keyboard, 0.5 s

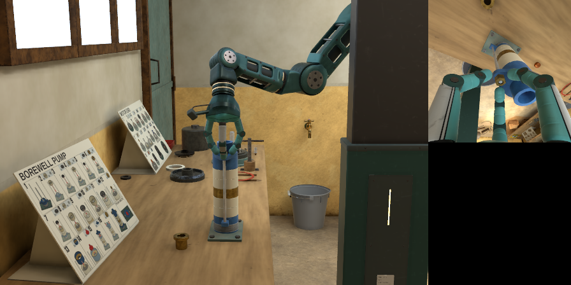R 22 310 1410, 1 99 16, 8 -16 98, 30, tips 0 -23 152, 21 12 153, -20 12 153. Base. Camera 565, 0 20 98, 100 2 0

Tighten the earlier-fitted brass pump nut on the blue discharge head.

> f1 q21 x1
